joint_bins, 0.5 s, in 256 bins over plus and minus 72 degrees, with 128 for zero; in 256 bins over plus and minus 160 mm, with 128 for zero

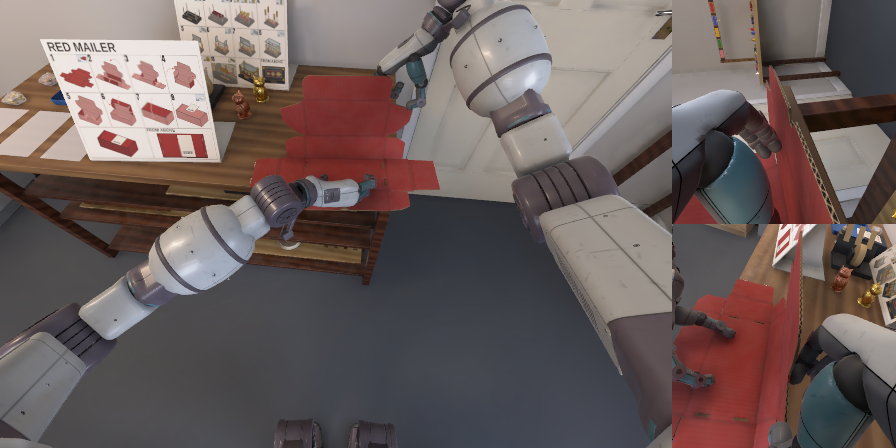R joints 90 20 -32 67 72 -104 -39, 831 -133 938, -26 -10 -96, 24 96 -17, 29, tips 24 23 133, 25 92 135, 8 54 93. L joints 54 36 -48 115 34 -33 -57, 708 -10 793, 85 -13 -51, 10 99 -8, 97, tips 12 2 152, 24 -115 154, 6 -116 154. Torso joints 408. Base. Camera 213 2 1345, 54 2 -84, 3 -100 0

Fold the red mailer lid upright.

123 139 115 144 146 135 101 62 128 129 127 127 128 128 128 128 128 128 128 128 128 128 128 128 204 128 128 128 128 128 128 128 128 128 127 128 128 128
